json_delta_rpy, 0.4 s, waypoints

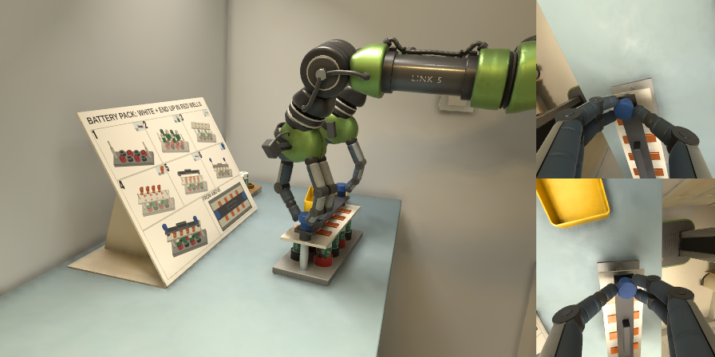R 651 -48 115, -18 1 -98, -98 2 18, 20, tips 0 -19 145, 12 17 147, -12 18 147. L 673 165 115, -16 8 -98, 88 -44 -18, 20, tips 0 19 145, 12 -19 147, -12 -18 147. Base. Camera 518 834 348, 30 -92 -25, -94 -32 4

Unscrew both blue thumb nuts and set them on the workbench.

{"right": {"position": {"x": -1.4, "y": -1.5, "z": -0.4}, "rotation": {"roll": -0.4, "pitch": 0.1, "yaw": -50.0}, "grip": 0.24, "thumb": {"thumb_x": 0.0, "thumb_y": -4.8, "thumb_z": 0.0}, "index": {"index_x": 0.0, "index_y": 6.5, "index_z": 0.0}, "middle": {"middle_x": 0.0, "middle_y": 4.1, "middle_z": 0.0}}, "left": {"position": {"x": -1.8, "y": -0.3, "z": -0.2}, "rotation": {"roll": 0.2, "pitch": 0.0, "yaw": -49.9}, "grip": 0.22, "thumb": {"thumb_x": 0.0, "thumb_y": 3.7, "thumb_z": 0.0}, "index": {"index_x": 0.0, "index_y": -2.9, "index_z": -0.1}, "middle": {"middle_x": 0.0, "middle_y": -4.0, "middle_z": -0.1}}, "base": {"forward": 0.1, "left": 0.0, "turn_left": 0.0}}
